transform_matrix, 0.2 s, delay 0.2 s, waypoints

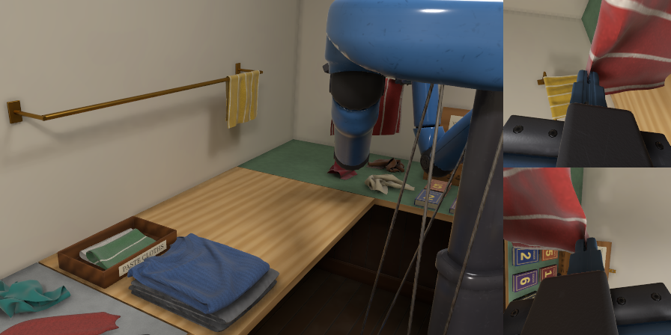R 631 -235 526, 84 -24 -48, 46 -14 88, 2. L 682 -59 525, 85 -24 -48, -46 14 -88, 2. Base. Camera -811 684 769, 91 -25 -33, -26 -97 2
right matrix: 0.282 0.455 0.844 0.631 0.959 -0.143 -0.244 -0.235 0.010 0.879 -0.477 0.526; gripper: 0.002
left matrix: -0.276 -0.458 0.845 0.682 -0.961 0.138 -0.238 -0.059 -0.008 -0.878 -0.478 0.525; gripper: 0.002
base: 0.000 0.000 0.000

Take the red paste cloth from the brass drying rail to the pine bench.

right matrix: 0.438 0.506 0.743 0.644 0.899 -0.251 -0.360 -0.197 0.004 0.826 -0.564 0.447; gripper: 0.000
left matrix: -0.441 -0.504 0.743 0.723 -0.898 0.256 -0.359 -0.034 -0.009 -0.825 -0.565 0.447; gripper: 0.000
